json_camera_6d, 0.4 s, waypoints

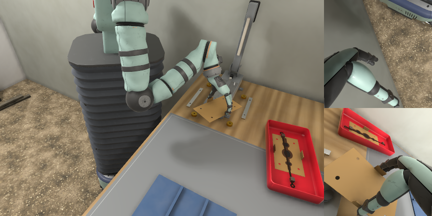R 216 -14 812, -2 76 65, 55 55 -63, 81, tips 12 -11 103, 18 89 104, 3 89 105. L -350 -144 1510, -75 38 55, -67 -49 -57, 81, tips 13 10 103, 18 -89 104, 3 -89 105. Base. Camera 1366, 3 -77 -64
{"right": {"position": [0.216, -0.014, 0.812], "rotation": [0.838, -0.345, 0.424, 0.546, 0.554, -0.628], "gripper": 0.081, "thumb": [0.012, -0.011, 0.103], "index": [0.018, 0.089, 0.104], "middle": [0.003, 0.089, 0.105]}, "left": {"position": [-0.350, -0.144, 1.510], "rotation": [-0.051, 0.787, -0.614, -0.665, -0.486, -0.567], "gripper": 0.081, "thumb": [0.013, 0.010, 0.103], "index": [0.018, -0.089, 0.104], "middle": [0.003, -0.089, 0.105]}, "base": [0.000, 0.000, 0.000]}

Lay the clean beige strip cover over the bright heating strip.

{"right": {"position": [0.272, -0.096, 0.914], "rotation": [0.593, -0.531, 0.606, 0.805, 0.406, -0.432], "gripper": 0.073, "thumb": [0.012, 0.001, 0.105], "index": [0.017, 0.077, 0.107], "middle": [0.003, 0.079, 0.106]}, "left": {"position": [-0.350, -0.144, 1.510], "rotation": [-0.051, 0.787, -0.614, -0.665, -0.486, -0.567], "gripper": 0.081, "thumb": [0.013, 0.010, 0.103], "index": [0.018, -0.089, 0.104], "middle": [0.003, -0.089, 0.105]}, "base": [0.000, 0.000, 0.000]}
